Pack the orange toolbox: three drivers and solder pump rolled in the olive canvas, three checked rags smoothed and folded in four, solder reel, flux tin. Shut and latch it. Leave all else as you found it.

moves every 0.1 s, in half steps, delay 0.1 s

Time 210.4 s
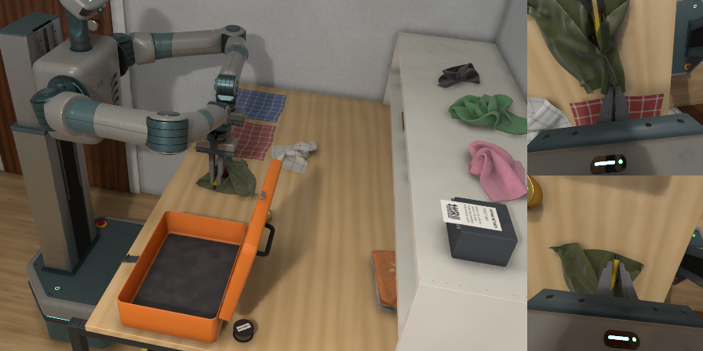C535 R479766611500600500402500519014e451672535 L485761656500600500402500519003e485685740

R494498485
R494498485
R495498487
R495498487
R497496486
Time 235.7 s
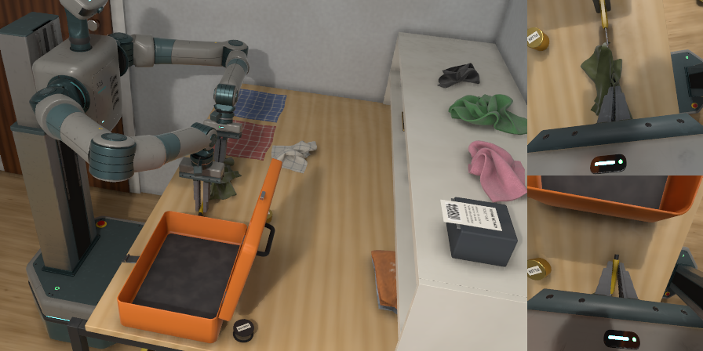C535 R470763572500600500402500519014e423672505 L480762623494594466402500519003e487696731

R494494489 L498498505
R494494489 L498498505
R494494489 L498498505
R494494489 L500498504
R495494487 L501498506
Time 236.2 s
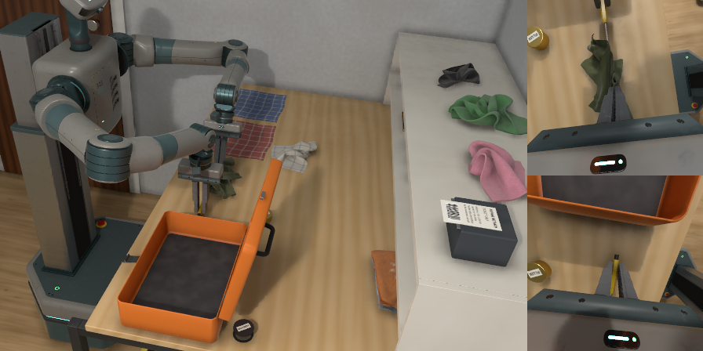C535 R469763569500600500402500519014e421672503 L480762624494594466402500519003e487696732

R495492487502500499500
R495492487 L498498505
R494492489 L498498505
R494494489 L498498505
R494494489
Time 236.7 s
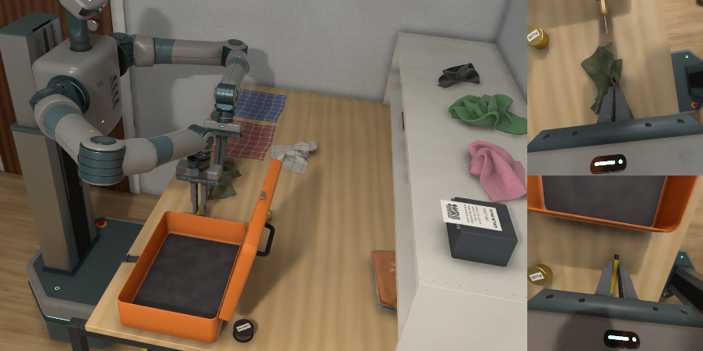C535 R469762566500600501402500519014e418672501 L480762625494594466402500519003e487696733

R494494489 L498498505501500502500
R495494491
R497496495
hold
hold
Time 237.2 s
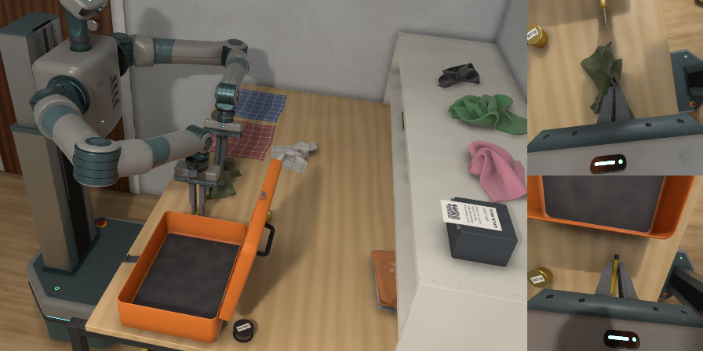C535 R468761564500600501402500519014e416672500 L480762625493594466402499519003e487696733

hold
R490496503497500499500 L499498503
R480496504494500501500 L499500503
R460494506488500502500e509484509 L500502504
R444494510483500502500e514478513 L500504504501500497500
R430494513480500504500 L503504505
